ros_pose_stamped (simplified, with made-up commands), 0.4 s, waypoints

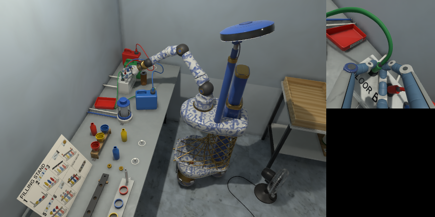R 757 -114 158, 83 31 -47, 39 -92 7, 8, tips 0 -17 145, 7 6 142, -2 9 142. Base. Camera 108 1546 1415, 13 -72 -68, -98 -20 3
pose: {position: {x: 0.7567, y: -0.1141, z: 0.1579}, orientation: {x: -0.836, y: -0.187, z: -0.511, w: 0.071}}
gripper: {position: 0.0080}
thumb: {thumb_x: 0.0000, thumb_y: -0.0173, thumb_z: 0.1451}
index: {index_x: 0.0073, index_y: 0.0063, index_z: 0.1419}
middle: {middle_x: -0.0023, middle_y: 0.0087, middle_z: 0.1419}
base: {forward: 0.0000, left: 0.0000, turn_left: 0.000}

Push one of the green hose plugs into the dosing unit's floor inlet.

pose: {position: {x: 0.7576, y: -0.1142, z: 0.1475}, orientation: {x: -0.838, y: -0.186, z: -0.508, w: 0.071}}
gripper: {position: 0.0419}
thumb: {thumb_x: 0.0000, thumb_y: 0.0206, thumb_z: 0.1162}
index: {index_x: -0.0287, index_y: -0.0161, index_z: 0.1019}
middle: {middle_x: 0.0292, middle_y: -0.0173, middle_z: 0.1004}
base: {forward: -0.0004, left: 0.0003, turn_left: 0.000}
